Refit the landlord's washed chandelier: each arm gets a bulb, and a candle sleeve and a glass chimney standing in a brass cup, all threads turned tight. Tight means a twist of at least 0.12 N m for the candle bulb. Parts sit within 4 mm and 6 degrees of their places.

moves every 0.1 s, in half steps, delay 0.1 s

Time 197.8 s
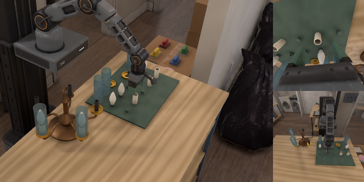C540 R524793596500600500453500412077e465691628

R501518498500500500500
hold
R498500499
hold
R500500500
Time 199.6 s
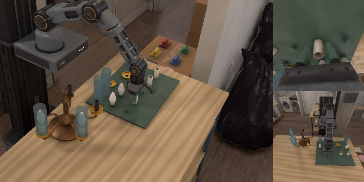C540 R524806596500600500453500412046e469699626

hold
hold
hold
hold
R500496500
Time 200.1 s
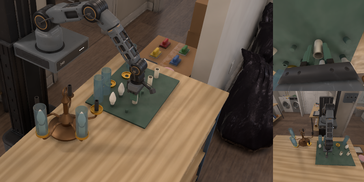C540 R524806596500600500453500412026e469699626

R500482500
R498464499
R497446497
R492432493500502500500
R476426482500506500500
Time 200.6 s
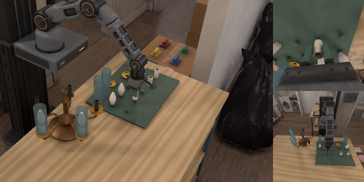C540 R524794595500600500452500412026e465691628

R460426467502510501500
R448432457502514501500
R440438450500518500500
R436444446500518500500
R434448445500518503500
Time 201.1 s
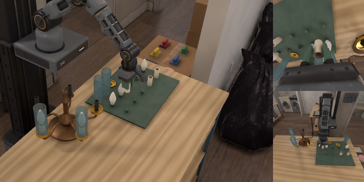C540 R509776583501600500441501420026e452678626

R433454443500520503500
R433456443500520500500
R431458442500520500500
R430462441499520502500
R431470442499520502500
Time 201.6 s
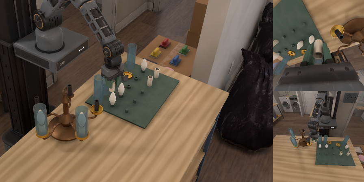C540 R491764569500600500428500431026e442673623

R436482446500520500500
R449502455500516500500
R464520468500512500500
R480530483
R492528493499502502500
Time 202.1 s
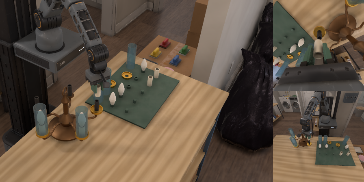C540 R477765557501600500418501443026e435672618

R498518499
R502506501
hold
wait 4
R500502500
R500508500
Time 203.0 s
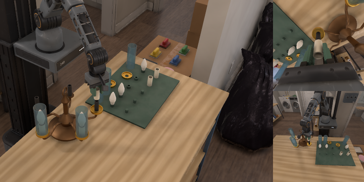C540 R477767557500600500418500443026e436673617

R500512500
R500510500
R502510501
R502512501
R500512500
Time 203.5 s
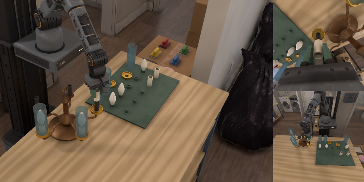C540 R477770557500600500418500443026e437674616

R500510500
R500510500
R500510500
R500506500
hold
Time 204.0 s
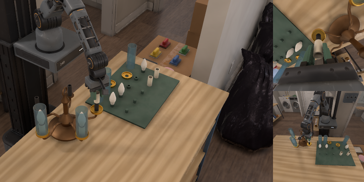C540 R477773557500600500418500443026e437675615

R500500500
hold
R500502500
R500518500
R500534500
R500546500
R500548500
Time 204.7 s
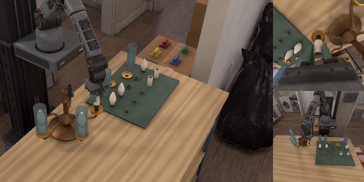C540 R477777558500600500418500443026e438677614

R500540500
R500526500
hold
R500502500
hold
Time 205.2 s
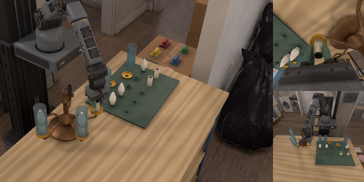C540 R477786557500600500418500443026e441681611

hold
R500502500500500500520
hold
hold
hold
hold
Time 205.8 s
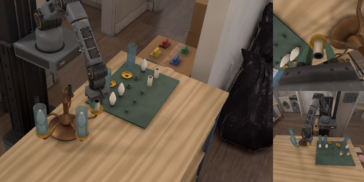C540 R477786557500600500418500443046e441681611

hold
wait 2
R500480500500500500507
R500460500
R502442504
R506436511
